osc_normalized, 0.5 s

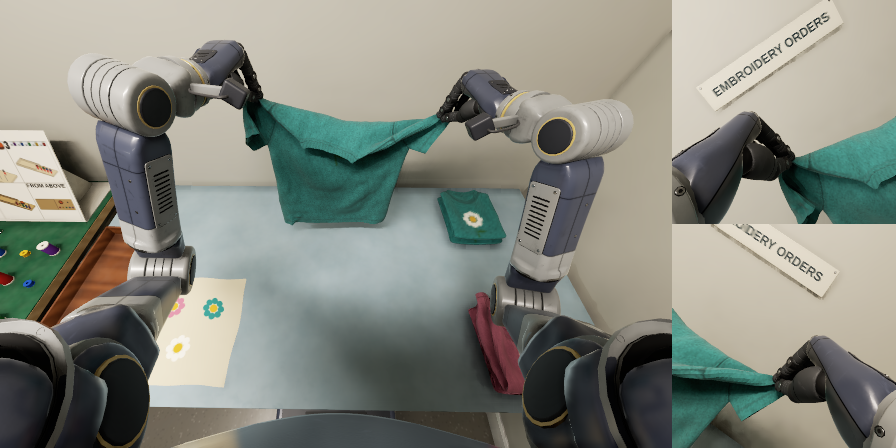R 568 -218 453, 56 20 -81, 80 14 59, 0, tips 14 42 125, 22 49 125, 3 52 126, -12 47 122, -27 48 109. L 571 151 494, 55 -20 -81, -80 15 -59, 0, tips 11 -42 124, 21 -46 124, 4 -54 126, -13 -47 121, -28 -49 109. Base. Head 0 55. Camera 106 0 733, 57 0 -82, 0 -100 0

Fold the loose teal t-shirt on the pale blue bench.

[0.352, -0.095, -0.003, 0.017, -0.096, -0.008, 1.00, 0.006, 0.068, -0.042, -0.005, -0.034, -0.020, 0.003, -0.020, -0.009, 0.000, 0.000, 0.000, 0.000, 0.000, 0.000, 0.363, -0.069, -0.103, -0.018, -0.097, -0.002, 1.00, 0.001, -0.006, 0.001, 0.000, 0.000, 0.000, 0.000, 0.000, 0.000, 0.000, 0.000, 0.000, 0.000, 0.000, 0.000, 0.000, 0.000, 0.000, 0.000, 0.000]
